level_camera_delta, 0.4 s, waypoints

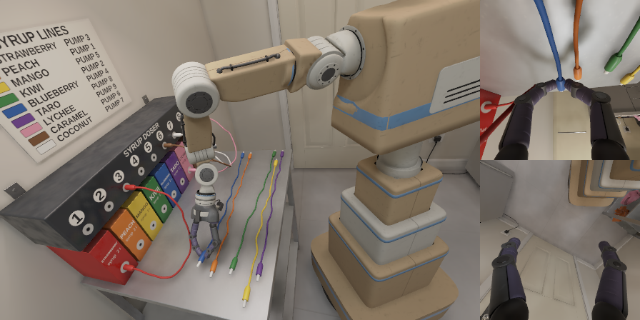R 696 324 954, 0 100 0, -97 0 -25, 126, tips 0 -74 146, 0 74 147. L -238 567 372, -23 81 -54, 91 -1 -41, 9, tips 0 14 146, 0 -11 146. Base. Camera 609, -13 57 81, 98 22 0

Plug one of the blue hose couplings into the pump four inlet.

R500500501500500500500 L564465482491520489491t500484493i500524488 B500500500
